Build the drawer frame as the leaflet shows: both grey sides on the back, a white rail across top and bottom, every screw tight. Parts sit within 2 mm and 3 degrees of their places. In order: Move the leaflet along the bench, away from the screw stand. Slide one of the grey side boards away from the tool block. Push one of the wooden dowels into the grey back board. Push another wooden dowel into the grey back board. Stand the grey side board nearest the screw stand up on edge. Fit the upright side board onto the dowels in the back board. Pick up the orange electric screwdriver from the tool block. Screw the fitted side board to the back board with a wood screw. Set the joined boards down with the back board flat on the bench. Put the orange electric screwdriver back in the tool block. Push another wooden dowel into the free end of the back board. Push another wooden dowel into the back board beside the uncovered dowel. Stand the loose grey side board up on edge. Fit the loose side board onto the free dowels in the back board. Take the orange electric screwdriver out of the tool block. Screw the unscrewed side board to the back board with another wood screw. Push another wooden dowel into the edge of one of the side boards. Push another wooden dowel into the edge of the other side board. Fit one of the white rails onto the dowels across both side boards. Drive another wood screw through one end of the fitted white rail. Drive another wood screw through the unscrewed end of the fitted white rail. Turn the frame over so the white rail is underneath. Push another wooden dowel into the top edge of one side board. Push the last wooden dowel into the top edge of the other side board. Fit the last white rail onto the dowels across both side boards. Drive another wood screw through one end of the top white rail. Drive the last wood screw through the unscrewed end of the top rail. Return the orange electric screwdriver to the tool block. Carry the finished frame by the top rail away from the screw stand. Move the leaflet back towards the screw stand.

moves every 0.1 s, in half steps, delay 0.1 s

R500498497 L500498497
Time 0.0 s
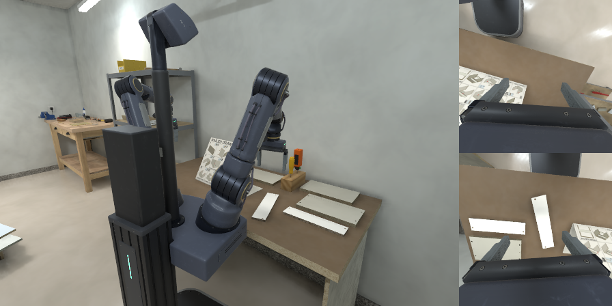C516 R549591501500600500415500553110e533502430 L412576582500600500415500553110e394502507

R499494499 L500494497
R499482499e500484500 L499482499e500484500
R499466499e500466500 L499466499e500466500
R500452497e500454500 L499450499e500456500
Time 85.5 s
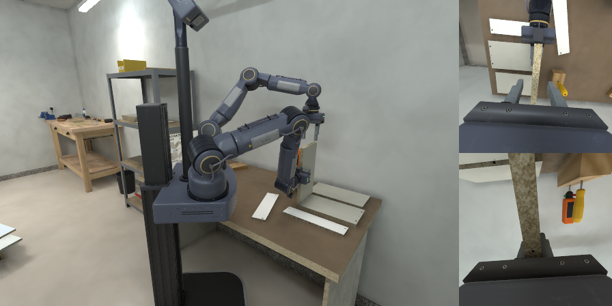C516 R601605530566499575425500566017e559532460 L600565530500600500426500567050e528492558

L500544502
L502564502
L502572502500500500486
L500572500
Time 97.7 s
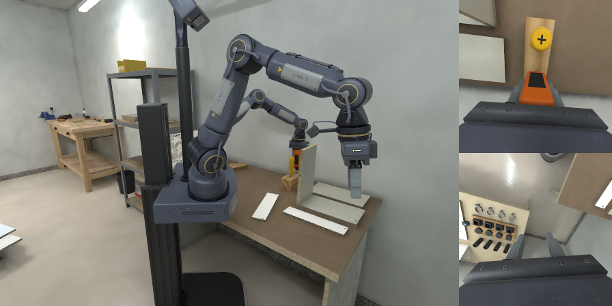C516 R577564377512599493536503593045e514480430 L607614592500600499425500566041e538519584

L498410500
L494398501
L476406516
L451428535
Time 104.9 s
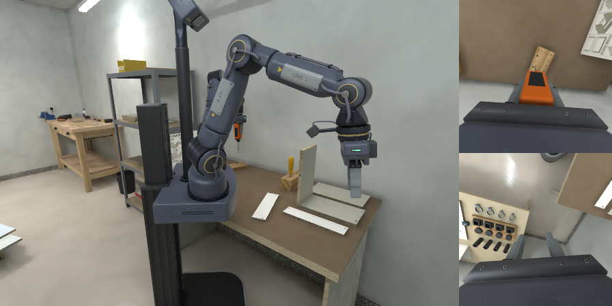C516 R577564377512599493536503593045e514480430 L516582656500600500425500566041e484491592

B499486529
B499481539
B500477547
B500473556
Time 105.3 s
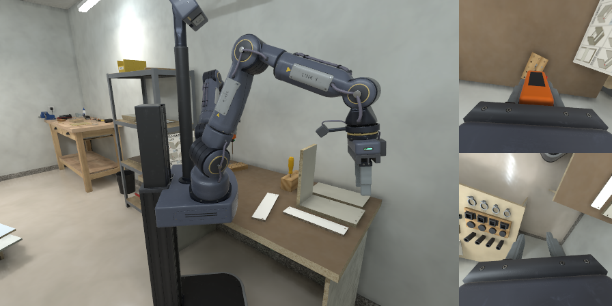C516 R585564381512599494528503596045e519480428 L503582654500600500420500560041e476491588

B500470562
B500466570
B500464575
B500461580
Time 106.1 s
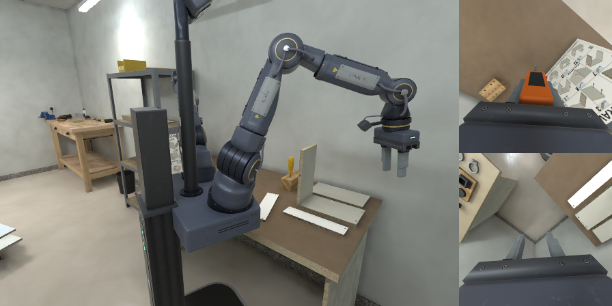C516 R625564411514599499487503599045e544480428 L438582627500600500403500522041e440491555

B501462580
B501464576
B500465573
B500469564
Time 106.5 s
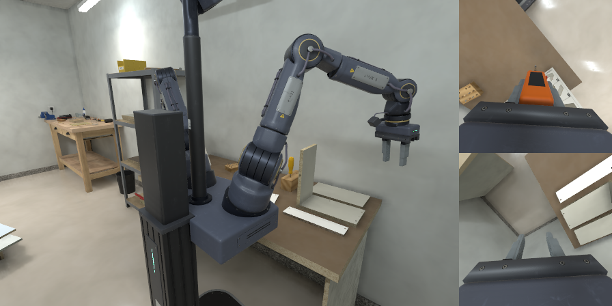C516 R640564435514599502464503593045e558480432 L408582601500600500400500499041e427491532

B500472558
B500476551
B499479543
B499484532
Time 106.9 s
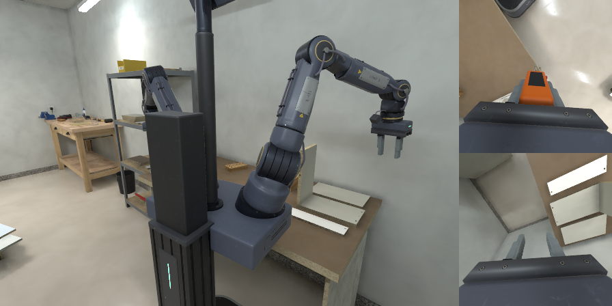C516 R648564455513599505448503585045e567480437 L390582577500600500402500481041e421491512

B500489524
B500494513
hold
hold
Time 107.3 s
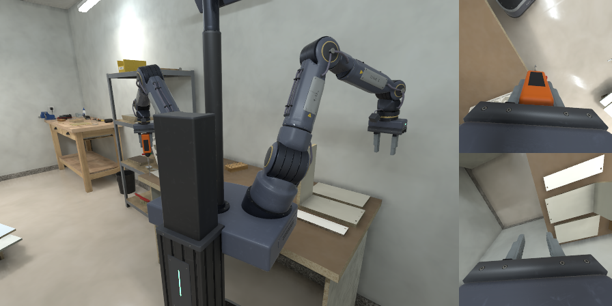C516 R650564463513599506442503581045e571480440 L384582566500600500403500474041e419491504

hold
hold
hold
R485488514503498497500 L528498498495498494500
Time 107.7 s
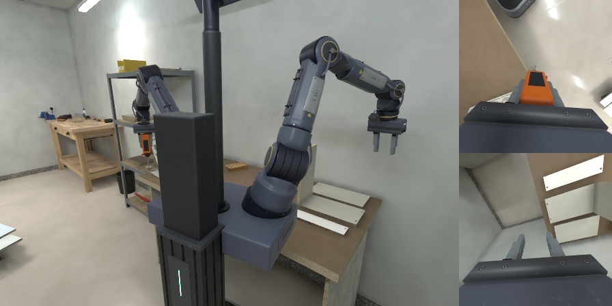C516 R650564463513599506442503581045e571480440 L384582566500600500403500474041e419491504

R469476535507496493500 L559498499488494490500
R449466557513494490500 L593500500481492485500
R436466572516492488500 L616502500475490480500
R426472584516490485500e443482469 L632502502472488477500
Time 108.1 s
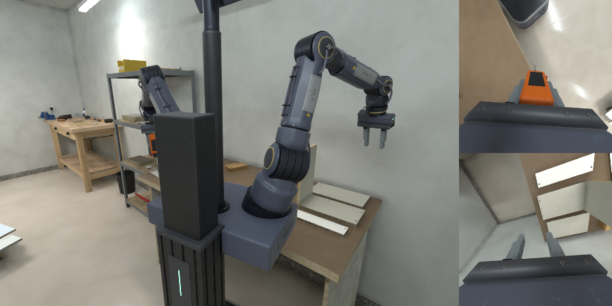C516 R642559472518598513439501579045e565477435 L398583567509599490405505470041e420492506

R421480591516490485500 L637502502472486477500
R420492593516492485500 L634500502472488477500
R418500594517492484500 L639500501471488475500
R421508588517490484500 L632498502472488477500
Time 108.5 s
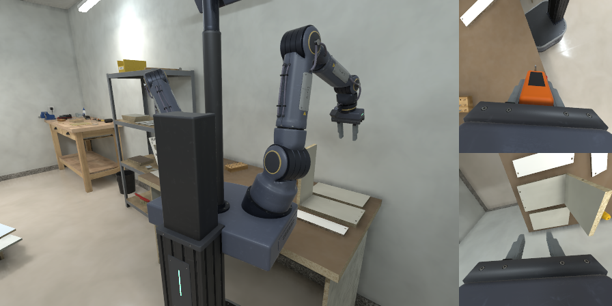C516 R625556492528593525434499575045e554474430 L427584568527592471410514459041e423495514

R420514590517490484500 L634498502472486477500
R423524587516490485500 L634498502472488477500
R426534584515490483500 L633498504471488478500e514542550
R433546577515492483500 L633498504471490478500
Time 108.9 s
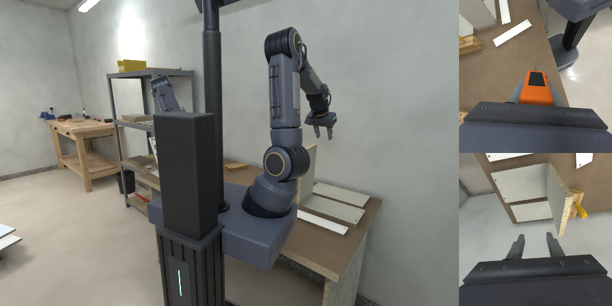C516 R608560511536585538429499570045e542474434 L455584569544579457417519448041e426501523

R440554568516492485500 L636498504468490478500
R461548546512494489500 L633496504469492479500
R474536528509496492500 L636496504468492481500
R488516511 L630496504468494481500
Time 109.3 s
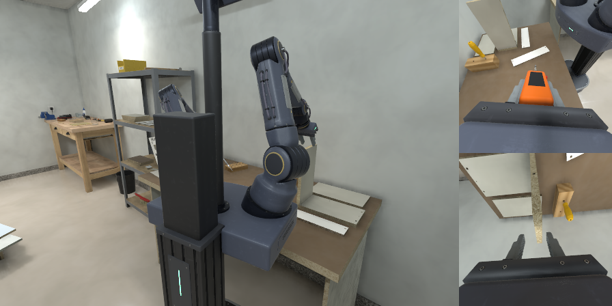C516 R597570524543577547426500567045e533478445 L483584571558559444423517438041e431511535

L633496504467494479500
L630494504467494482500
L631494505467494482500
L631496508468494481500
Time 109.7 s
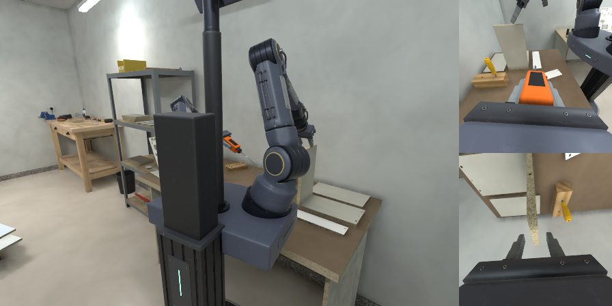C516 R596571525543576548425500567045e531479447 L511584572567536435428511432041e442525545

L629496508468494481500
L626496508467494482500
L613496506471494484500
L588496505479494487500
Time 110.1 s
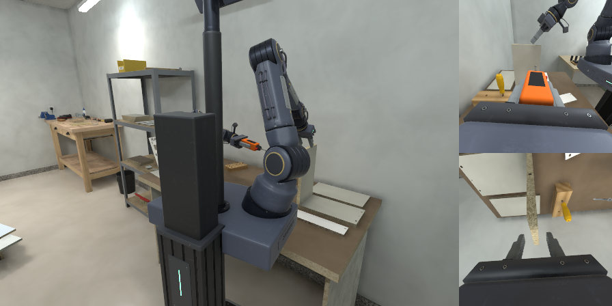C516 R596571525543576548425500567045e531479447 L538584575572510432431503428041e457543553

L562496502485494490500
L528494501
L508496500
L500496500500500500500
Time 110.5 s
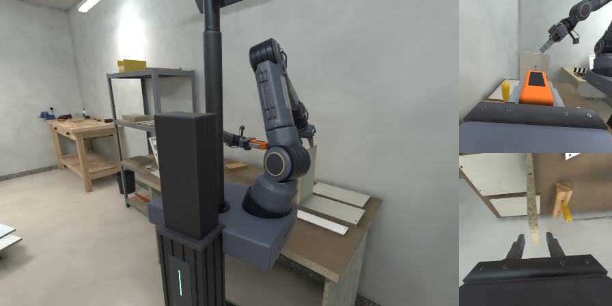C516 R596571525543576548425500567045e531479447 L549583576574500433433500426041e467553553

R500500497
hold
hold
hold
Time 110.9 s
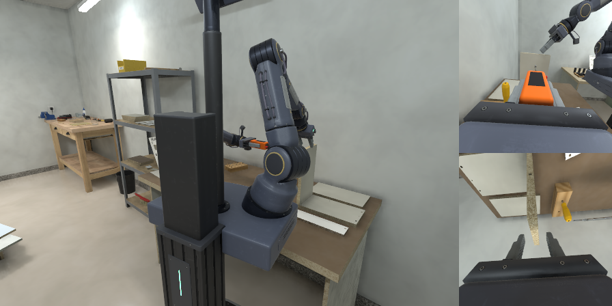C516 R596571525543576548425500567045e531479447 L549583576574500433433500426042e467553553

L499496496
hold
hold
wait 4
R511516509
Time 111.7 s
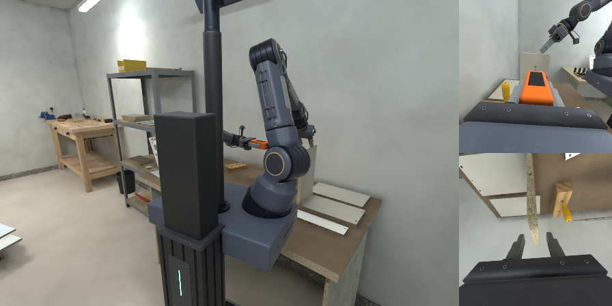C516 R596571525543576548425500567045e531479447 L549583576574500433433500426042e467553553

R522534520500500500491
R530546526 L500498497
R530550529
R528546526
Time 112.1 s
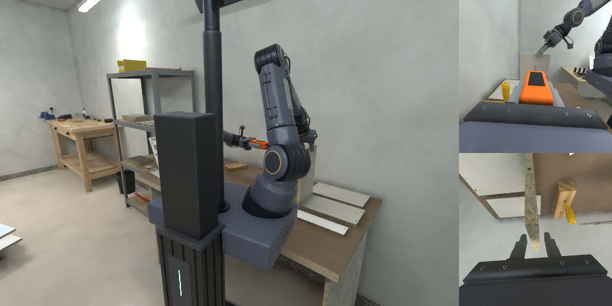C516 R601579530543576548426500567036e536482455 L549583576574500433433500426042e467553553

R522538520
R511520509
hold
hold
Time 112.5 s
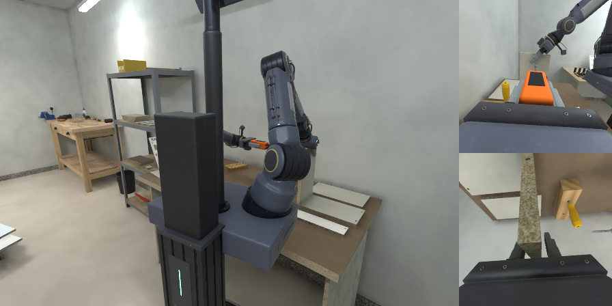C516 R604586534543576548425500567036e542486463 L549583576574500433433500426042e467553553

R500498497500500500464
hold
hold
hold
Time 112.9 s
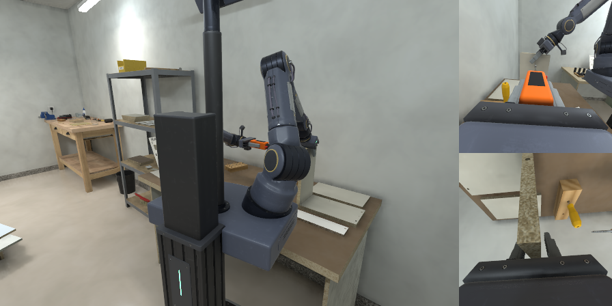C516 R604586534543576548425500567036e542486463 L549583576574500433433500426042e467553553

hold
hold
hold
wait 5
R513478485505500506500
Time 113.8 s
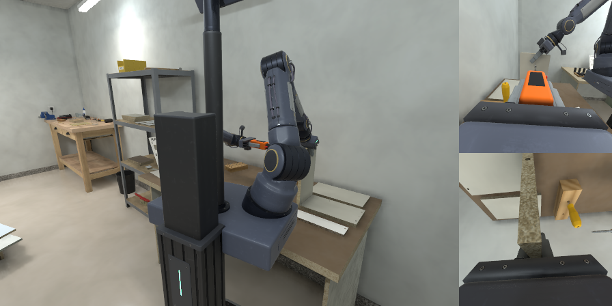C516 R604586534543576548425500567017e542486463 L549583576574500433433500426042e467553553

R526458472512500513500
R544436459519500523500
R549424450525500529500
R548422452527502532500
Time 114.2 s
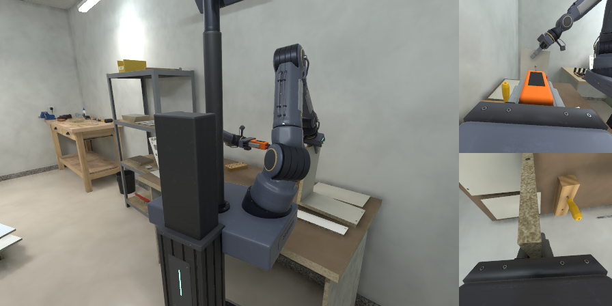C516 R609579529537576554425490566017e555480451 L549583576574500433433500426042e467553553

R542430457526502530500e590498382
R538442461525500529500e569508404
R541450462526502528500
R541460459525502526500
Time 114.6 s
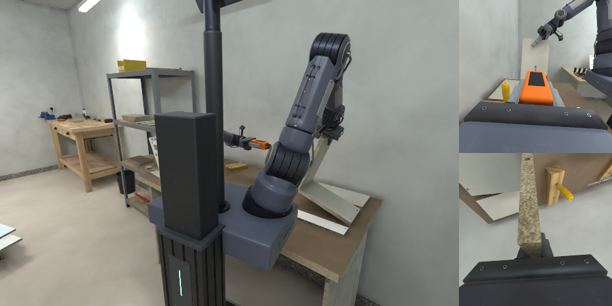C516 R619566520521571567430463561017e575478425 L549583576574500433433500426042e467553553

R544464456525500529500
R548468452529500533500
R555476448530502535500
R564488442532504533500 L502490496
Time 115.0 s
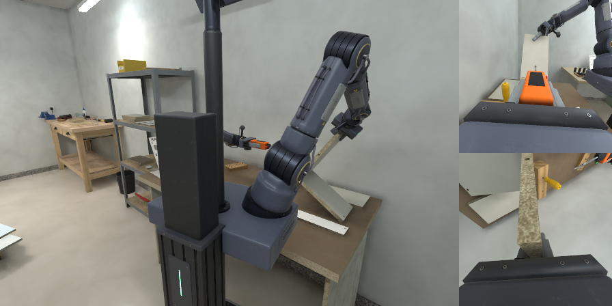C516 R629558511508562578439441553017e581480415 L549583576574500433433500426042e467553553

R570500437529502533500 L507470490
R573510431529502533500 L518444481
R576520429529502533500 L531418468
R576528429527502532500 L547410453
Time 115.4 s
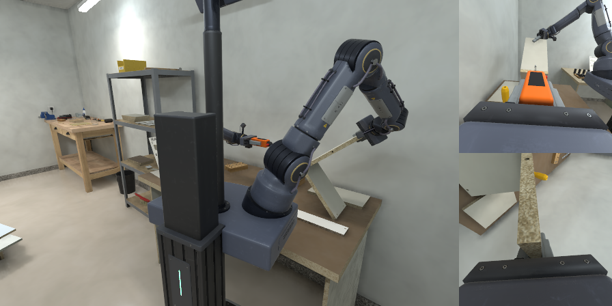C516 R644558499496546589455420539017e590485416 L551578574574500433433500426042e466548553

R574536430527502529500 L564424440
R573544431526502528500 L578448429e516462488
R567548437525502526500 L584488423e529488492
R562548444522502523500 L580524424
